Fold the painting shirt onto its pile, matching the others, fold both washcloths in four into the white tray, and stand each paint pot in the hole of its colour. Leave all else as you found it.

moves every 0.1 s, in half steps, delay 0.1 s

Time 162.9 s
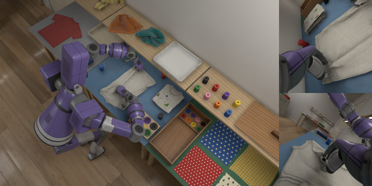C562 R462900460475591532443459572026t515526624i521568625m504567625r487567622e498844359 L499901520490594533422472555027t515474625i521432625m504433625r487432622e417829510

R500492500 L500492500
R500490500 L500492500
R500492500 L500492500
R500492500 L500492500
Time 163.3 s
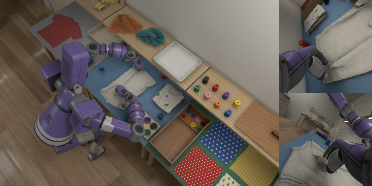C562 R462898460475591532443460572026t515526624i521567625m504567625r487567622e498843359 L499899520490594533422472555027t515474625i521432625m504433625r487432622e416828511

R500494500 L502492501
R500496500
hold
hold
hold
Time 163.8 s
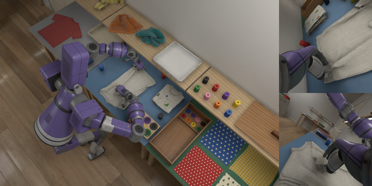C562 R462897460475591532443460572026t515526624i521567625m504567625r487567622e498843359 L499898520490594533422472555027t515474625i521432625m504433625r487432622e416828511

R500480500497502498500t500495500i500505500m500505500r500506500 L496480499495500497500t500504499i500496500m500496500r500495500
R503458500492504494500 L491460499490500493500t500505499i500495500m500495500
R507440500490504490500e518438506 L484442498487498491500e462470532
R514440498487506491500 L476442495485500490500t500502500e456470535
